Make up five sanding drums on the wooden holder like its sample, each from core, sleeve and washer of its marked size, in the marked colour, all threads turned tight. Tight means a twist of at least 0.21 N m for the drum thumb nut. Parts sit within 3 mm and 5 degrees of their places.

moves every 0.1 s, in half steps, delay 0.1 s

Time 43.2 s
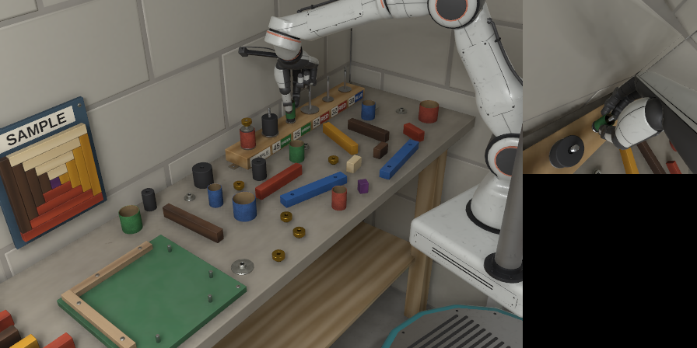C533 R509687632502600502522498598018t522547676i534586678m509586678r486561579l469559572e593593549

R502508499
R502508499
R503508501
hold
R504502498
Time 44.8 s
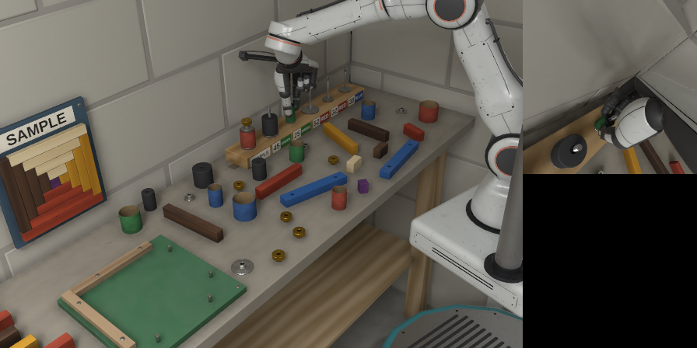C533 R509690632501600502522498598022t522545677i534588678m509587678r486561579l469559572e592594550

Rt500498500i500502500m500502500
Rt500495500i500505500m500506500r500499502l501498503
Rr500499505l500498505
Rr501496507l500497508
Rr500498508l501498507
Rr500500506l501500504
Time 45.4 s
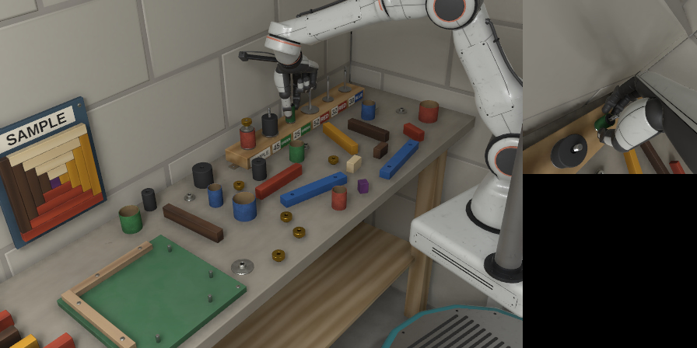C533 R509690632501600502522498598033t521540677i534593678m509594678r486559584l469557577e592594550

Rr499500506l501500502
Rr500500503l500500502
Rr500500503l500500502
Rr500500502l501500502
R504492500t500496500i500504500m500504500
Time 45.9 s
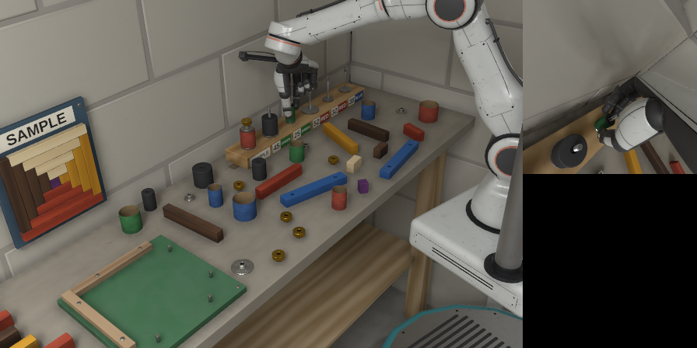C533 R509690632501600502522498598033t521539677i534594678m509594678r486558593l469556583e592594550

R504476500t500492500i500508500m500508500l501499501
R504460498500502500500
R504448494500510500500
R508446488500520500500
R514446477498532501500
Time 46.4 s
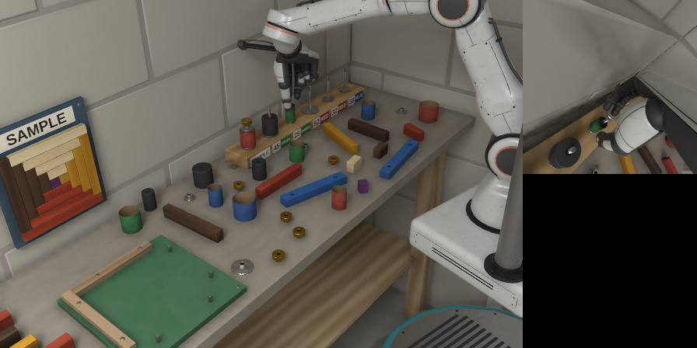C533 R510681631501600502527498596049t521532677i534601678m509602678r486557594l470555584e593593549

R519456464498540501500
R524472453500544500500
R526488448499546498500
R527500450497548499500
R526506448497548499500
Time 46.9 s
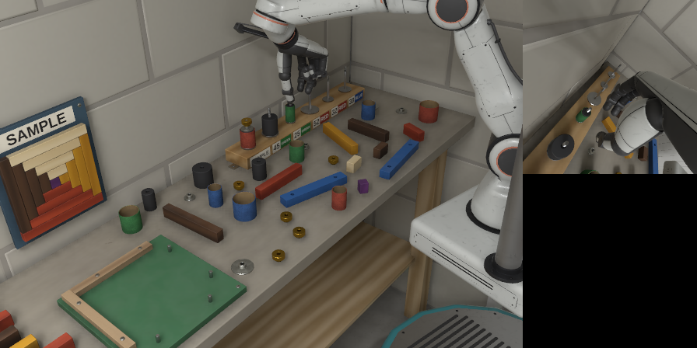C533 R515673620500600502562498578049t521532677i534602678m509602678r486557594l470555584e592593547

R526510448497548499500
R527516450497546499500
R527518450496542500500
R524518453496536500500
R522522460497530499500
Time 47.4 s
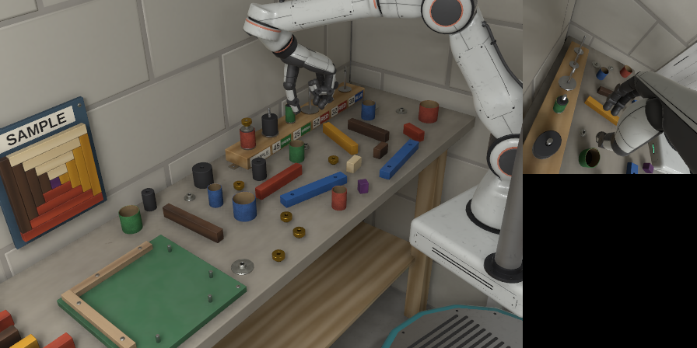C533 R521676606499600501589500545049t521532677i534602678m509602678r486557594l470555584e589595547

R518526471497524499500
R514524481497516499500
R509518490499510498500
hold
hold
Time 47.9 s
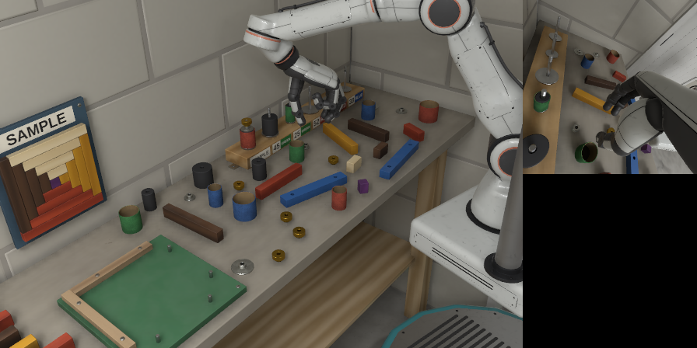C533 R524682600500600501595500530049t521532677i534602678m509602678r486557594l470555584e587595547

hold
hold
B499502500
B497511500
B495525500
R500500496500500500500 B492539500
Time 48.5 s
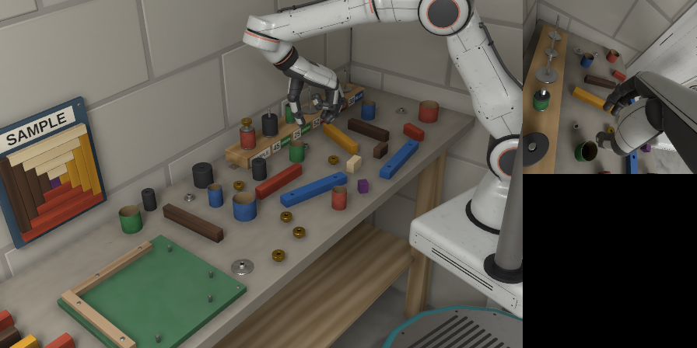C533 R523682599500600500595500530049t521532677i534602678m509602678r486557594l470555584e586596545

B489549500
B487554500
B487556500
B488554500
B490545500
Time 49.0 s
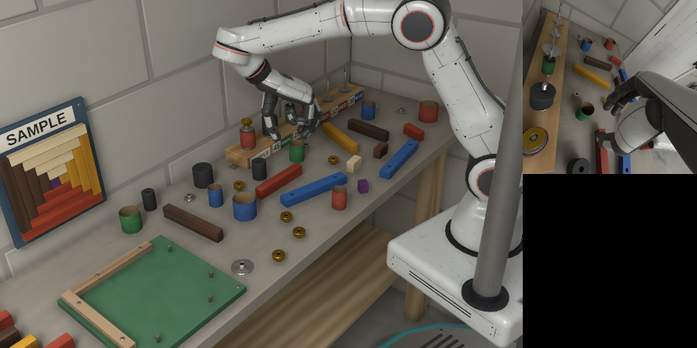C533 R505682579500600500595500530049t521532677i534602678m509602678r486557594l470555584e568595525

B493534500
B496521500
B498508500
hold
hold
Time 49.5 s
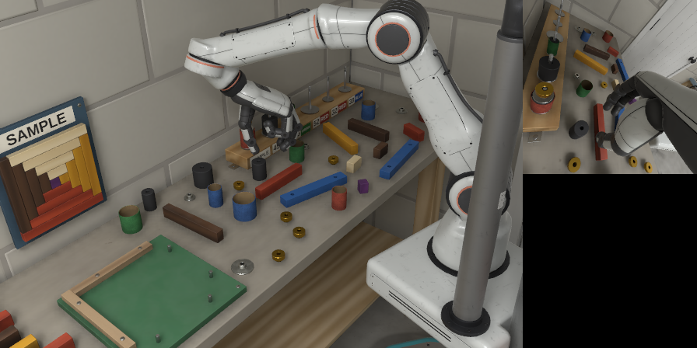C533 R493682567500600500595500530049t521532677i534602678m509602678r486557594l470555584e557595513

hold
R492506506
R483514516
R474522522
R471524523
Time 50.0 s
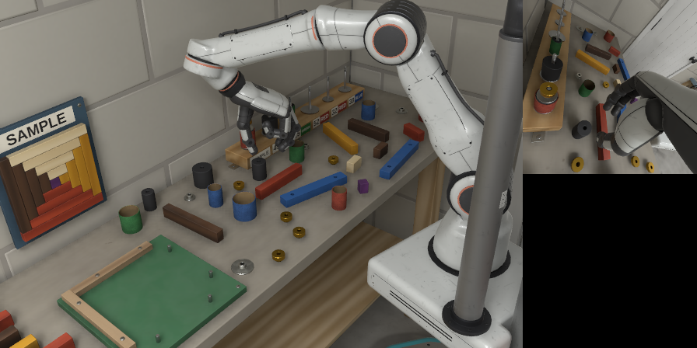C533 R491684569500600500595500530049t521532677i534602678m509602678r486557594l470555584e554597515

R476520521
R485512515
R492504508
R500500500501498502500
hold
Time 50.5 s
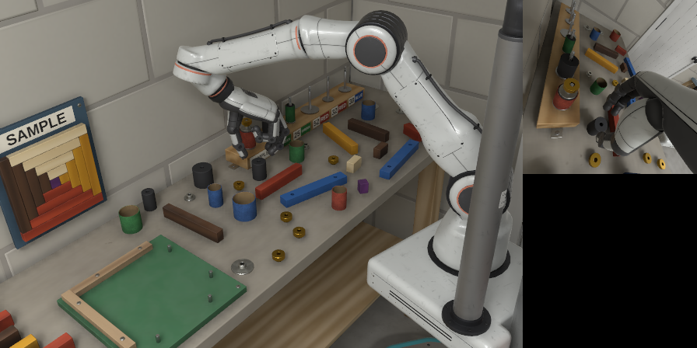C533 R485689574501600500596499530049t521532677i534602678m509602678r486557594l470555584e548603518

hold
R506510500
R508522499
R506532500
R504536498
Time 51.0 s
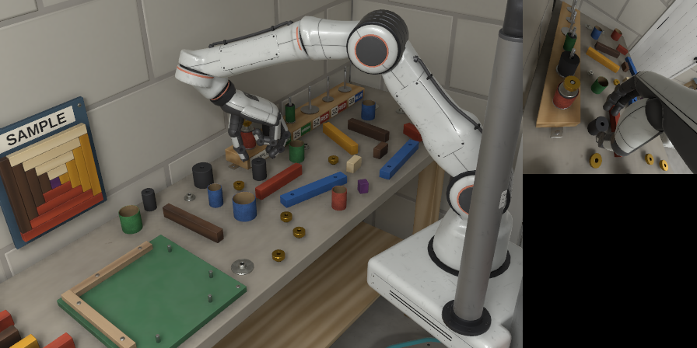C533 R486692573500600500595500530049t521532677i534602678m509602678r486557594l470555584e548602518

R504534498
R502522499
R503510501
hold
hold
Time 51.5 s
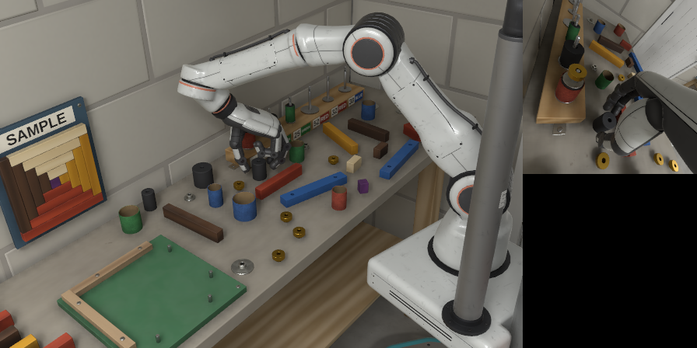C533 R486700573500600500595500530049t521532677i534602678m509602678r486557594l470555584e546604519

hold
Rt500506500i500495500m500495500
hold
Rt500506500i500495500m500495500
Rt500505500i500495500m500495500
Rt500504500i500495500m500495500
